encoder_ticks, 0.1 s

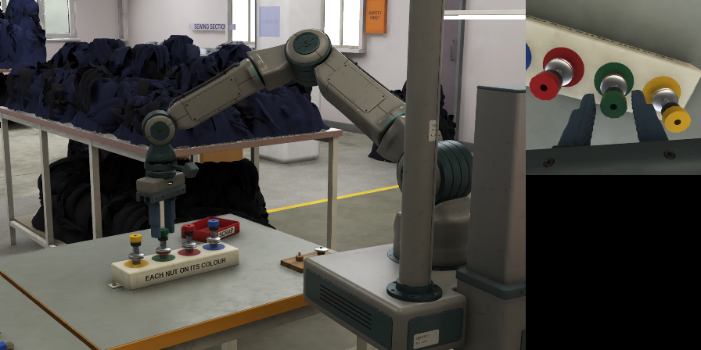R joints -10 55 51 87 -47 61 -139, 498 379 925, 0 -1 -100, -52 85 -1, 36. Torso joints 545. Base. Camera -987 896 1373, 87 -45 -21, -46 -89 0
1937,2673,2631,3039,1511,2748,472,36,545,0,0,2048

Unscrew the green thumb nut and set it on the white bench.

1902,2643,2565,3036,1576,2721,762,36,545,0,0,2048
